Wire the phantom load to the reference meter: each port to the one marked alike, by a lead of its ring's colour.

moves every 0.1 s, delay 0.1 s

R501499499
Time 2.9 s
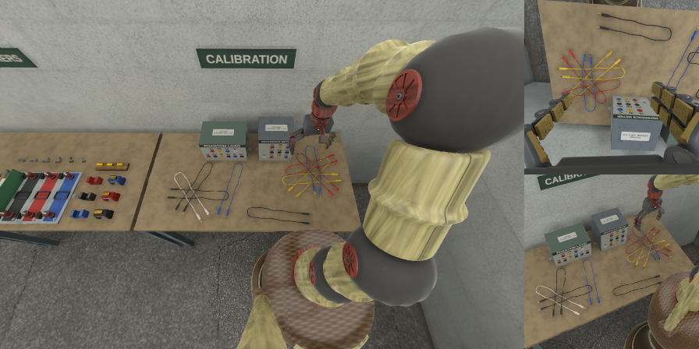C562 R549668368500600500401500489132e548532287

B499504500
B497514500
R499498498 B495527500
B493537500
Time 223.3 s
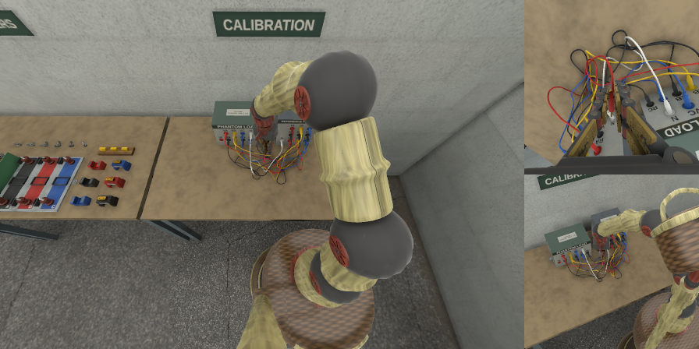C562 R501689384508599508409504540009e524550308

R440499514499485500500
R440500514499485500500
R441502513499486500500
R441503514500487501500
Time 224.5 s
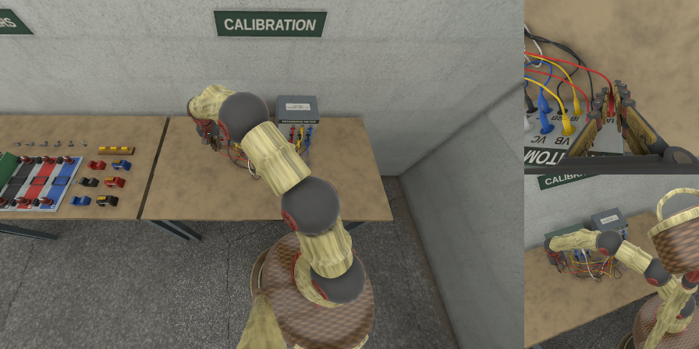C562 R445709399507599508400508495009e493580325

R502506500
R502502499
hold
hold
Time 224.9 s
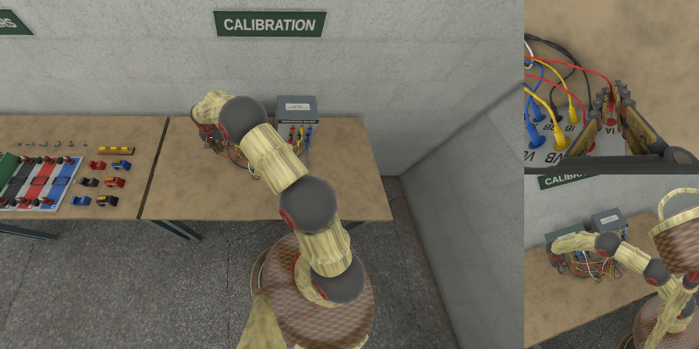C562 R445714400507599508400507495009e492583326

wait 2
R502497499
hold
R502497499
hold
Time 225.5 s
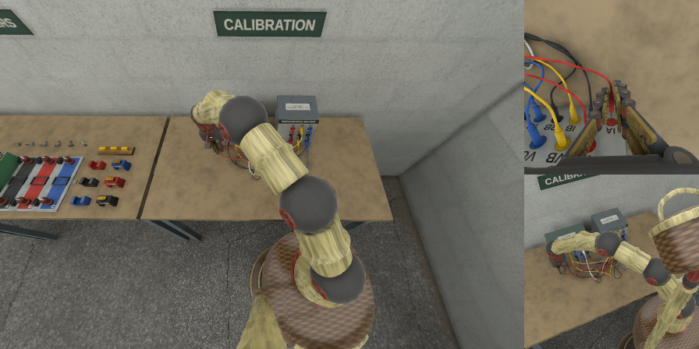C562 R445714399507599508400507495009e493582326

hold
hold
R501499504
R502499508500499501500
R502498509
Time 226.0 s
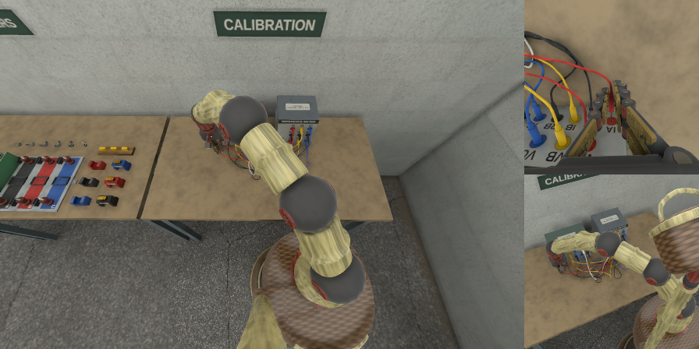C562 R446714401507599508400507495009e493583327

R501497508
R500497506501500500500
R500498504
R501497503
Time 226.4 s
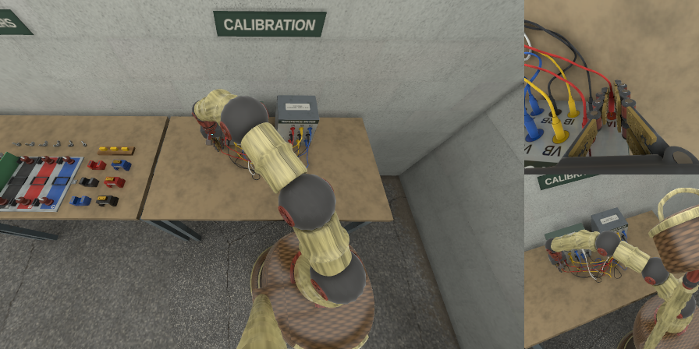C562 R446714404506599508400507495009e493585328

hold
hold
hold
R501497503502500500500
R501496506
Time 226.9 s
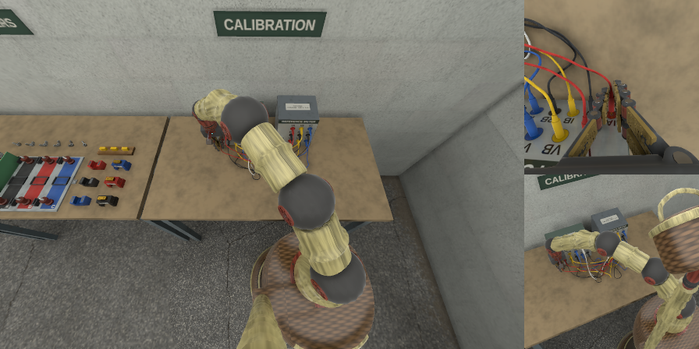C562 R446714405506599509400507494009e493585329

R501495508502500501500
R501494510
R501494511503500501500
R500494512
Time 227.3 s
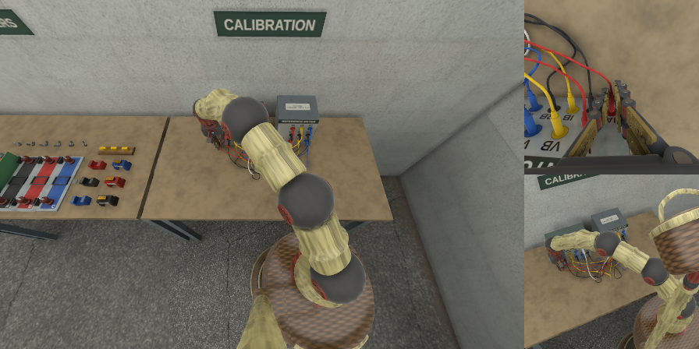C562 R446714407506599508400506494009e493586331

R500494512
hold
hold
R501495503502500500500
R501497499500500500510
